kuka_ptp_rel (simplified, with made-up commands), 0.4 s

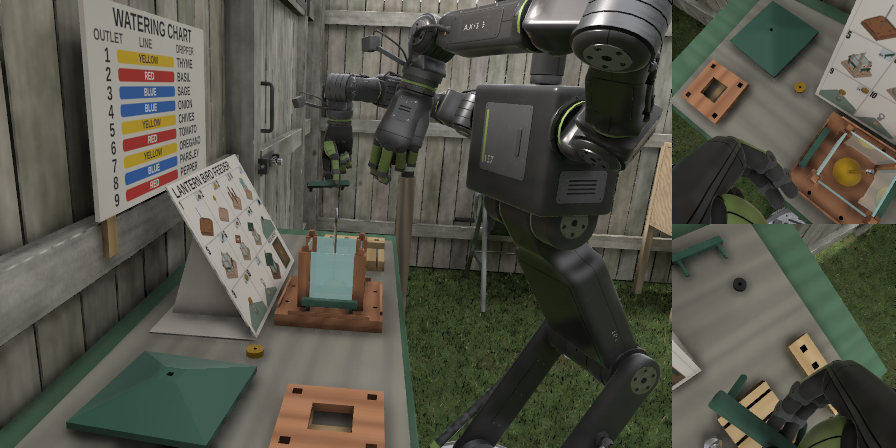R joints 114 69 -107 121 98 -94 142, 377 -280 1040, 0 55 -84, -5 -84 -55, 9, tips 15 35 124, 23 59 125, 7 58 125, -10 43 56, -22 41 51. L joints 126 42 -104 120 107 -79 127, 384 86 1134, -19 -54 -82, -63 -57 53, 30, tips 14 -24 124, 24 -69 125, 6 -69 125, -10 -40 66, -21 -39 60. Torso joints 450. Base. Camera 722 936 1271, -27 -93 -26, -96 27 4

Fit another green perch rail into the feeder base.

R: PTP_REL {A1 2.88, A2 -0.64, A3 6.75, A4 5.61, A5 10.87, A6 2.74, A7 2.26}
R: GRIP(0.0)
L: PTP_REL {A1 -2.84, A2 -11.33, A3 1.27, A4 -4.68, A5 4.66, A6 6.61, A7 19.96}
SET_torso({t1 -1.0})
